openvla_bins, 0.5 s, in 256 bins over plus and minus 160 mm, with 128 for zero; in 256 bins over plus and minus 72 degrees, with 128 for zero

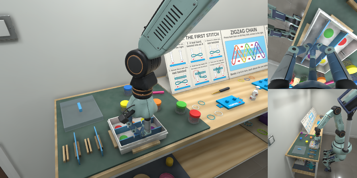R 25 148 531, 0 88 47, -40 -43 81, 0, tips 0 -9 147, 6 5 146, -6 5 146. Base. Camera 440, 0 -86 -51

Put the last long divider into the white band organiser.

128 127 128 128 128 128 18 128 118 130 137 134 132 119 134 132 128 128 128
